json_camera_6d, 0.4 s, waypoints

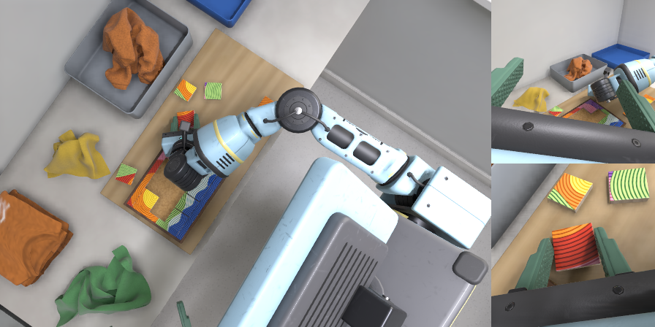R -170 -124 952, -10 -70 70, 99 -13 0, 49. L -171 273 576, -29 -95 13, 93 -25 28, 110. Base. Camera 993, 1 -6 -100
{"right": {"position": [-0.170, -0.124, 0.952], "rotation": [-0.089, -0.697, -0.711, 0.991, -0.131, 0.004], "gripper": 0.049}, "left": {"position": [-0.171, 0.273, 0.576], "rotation": [0.229, -0.200, -0.953, 0.929, -0.248, 0.275], "gripper": 0.110}, "base": [0.000, 0.000, 0.000]}

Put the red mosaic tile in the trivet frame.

{"right": {"position": [-0.173, -0.114, 0.934], "rotation": [-0.268, -0.653, -0.709, 0.919, -0.394, 0.015], "gripper": 0.044}, "left": {"position": [-0.171, 0.273, 0.576], "rotation": [0.229, -0.200, -0.953, 0.929, -0.248, 0.275], "gripper": 0.110}, "base": [0.000, 0.000, 0.000]}
